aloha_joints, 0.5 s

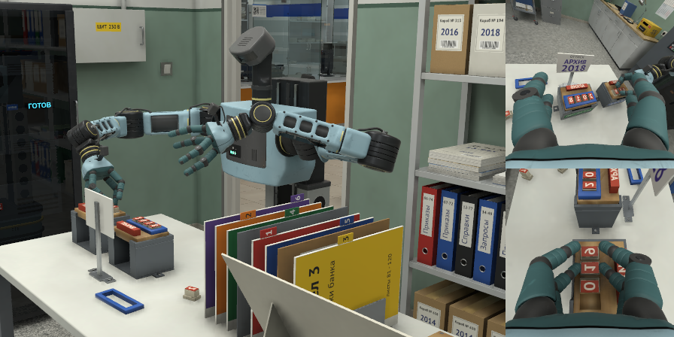R joints 88 35 -86 76 -58 66 -147, 562 -45 131, 0 68 -73, 100 0 0, 24, tips 19 -20 131, 19 20 131, -19 21 131, -19 -20 131. L joints 59 90 -38 136 -101 41 -42, 495 212 297, 80 -46 -38, -34 -88 33, 112, tips 19 66 131, 19 -66 131, -19 -66 131, -19 66 131. Torso joints 600. Base. Camera 1365 1530 596, -63 -75 -21, -77 64 1
[1.034, 1.569, -0.669, 2.367, -1.761, 0.707, -0.728, 1.00, 0.019, 0.066, 0.131, 0.019, -0.066, 0.131, -0.019, -0.066, 0.131, -0.019, 0.066, 0.131, 1.539, 0.617, -1.501, 1.325, -1.007, 1.148, -2.559, 0.22, 0.019, -0.020, 0.131, 0.019, 0.020, 0.131, -0.019, 0.021, 0.131, -0.019, -0.020, 0.131, 0.600, 0.000, 0.000, 0.000]

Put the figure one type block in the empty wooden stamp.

[1.033, 1.566, -0.670, 2.365, -1.761, 0.709, -0.729, 1.00, 0.019, 0.066, 0.131, 0.019, -0.066, 0.131, -0.019, -0.066, 0.131, -0.019, 0.066, 0.131, 1.524, 0.613, -1.497, 1.315, -1.002, 1.146, -2.581, 0.32, 0.019, -0.030, 0.131, 0.019, 0.030, 0.131, -0.019, 0.026, 0.130, -0.019, -0.026, 0.131, 0.600, 0.000, 0.000, 0.000]
